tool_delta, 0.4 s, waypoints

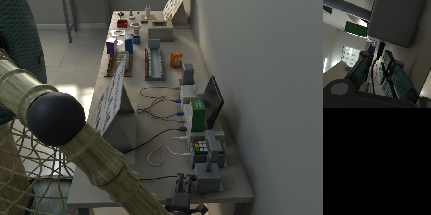R 87 811 707, 17 8 98, 1 100 -8, 21. Base. Camera 853, 1 58 82, 100 -1 0

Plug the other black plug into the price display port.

R484461467497499499540
